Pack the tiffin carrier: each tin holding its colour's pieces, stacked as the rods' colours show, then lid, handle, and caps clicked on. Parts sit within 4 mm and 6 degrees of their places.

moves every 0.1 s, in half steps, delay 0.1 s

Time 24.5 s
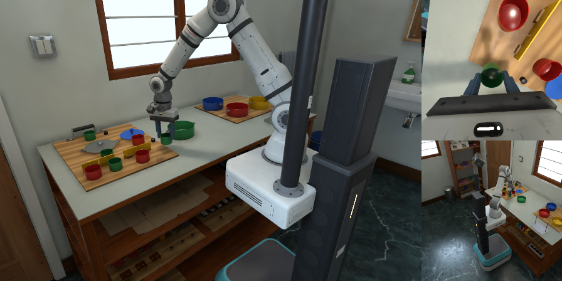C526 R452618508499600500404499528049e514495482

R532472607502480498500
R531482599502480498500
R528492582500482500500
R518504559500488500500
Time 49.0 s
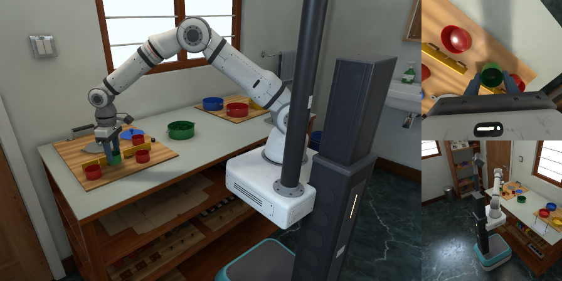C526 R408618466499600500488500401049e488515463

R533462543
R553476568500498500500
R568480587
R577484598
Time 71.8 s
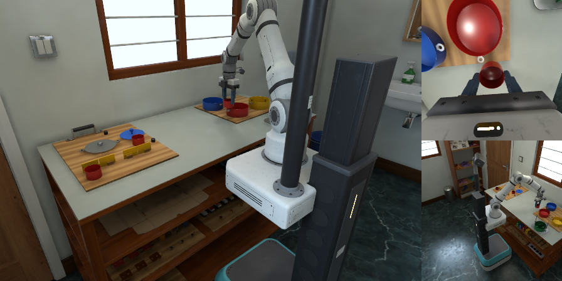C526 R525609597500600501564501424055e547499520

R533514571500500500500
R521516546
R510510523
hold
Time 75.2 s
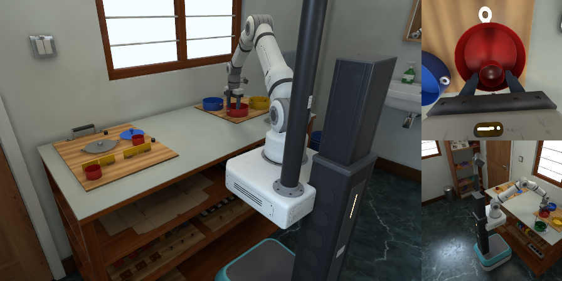C526 R531623611500600501565501424062e549513535

R485450485500502500512
R465464461500506500500
R445476436500510500500
R426484414500512500500
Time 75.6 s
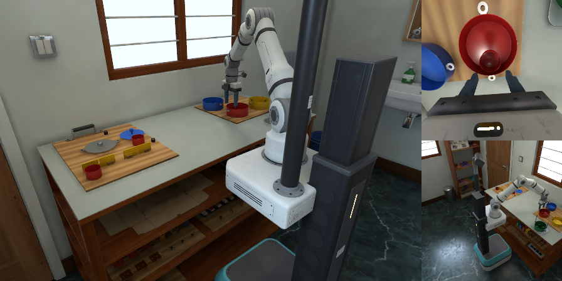C526 R526615605500600502562501422067e548508530

R417488406500514500500
R415490402498516500500
R415492402498514500500
R413494401498514500500
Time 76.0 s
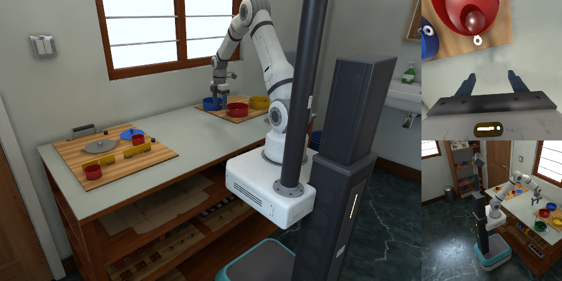C526 R509613585500600501554501416074e541500518

R413494401500514500500
R413496401500516502500
R413496401500516502500
R413498401498514500500
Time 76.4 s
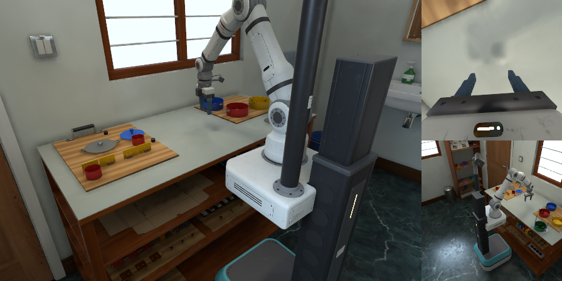C526 R490612564500600502544501410074e534495507

R413498401498514500500
R413500401498514502500
R413500401500516502500
R413500403500516500500
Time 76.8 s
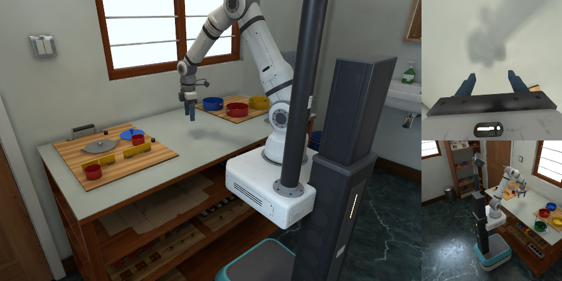C526 R472612543500600501535501406074e526493497

R413500403498514500500
R413502401498514502500
R413502401500514502500
R413500401500514500500
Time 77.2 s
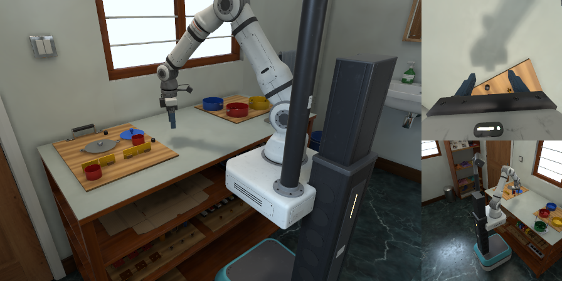C526 R453612522500600501524501403074e518495488

R413502403498516500500
R411504403498516502500
R411504403500514502500
R413504401500514502500
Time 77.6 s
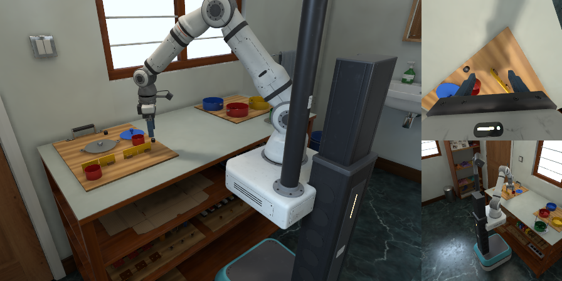C526 R432612498500600501512501401074e505500478

R413506401500514500500
R413508401500516500500
R411508401500516502500
R413510403498514502500
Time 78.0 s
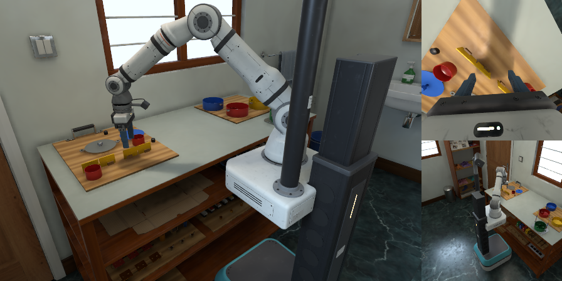C526 R414614477500600501500501400074e494509468

R415510404498514502500
R418514410500514502500
R426516418500512502500
R446518440500508500500
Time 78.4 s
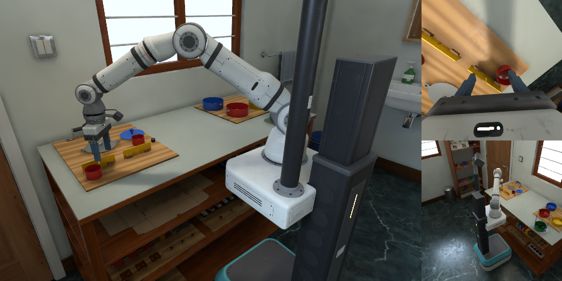C526 R399616460499600501491501400074e485519461

R467518461500506500500
R483510481
R494502494
R500500500
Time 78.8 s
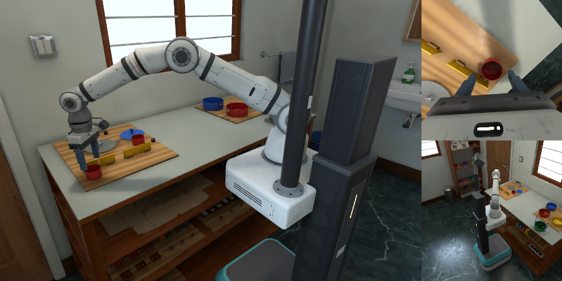C526 R392619452500600501487501401074e479528456

hold
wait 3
R502498502
hold
hold
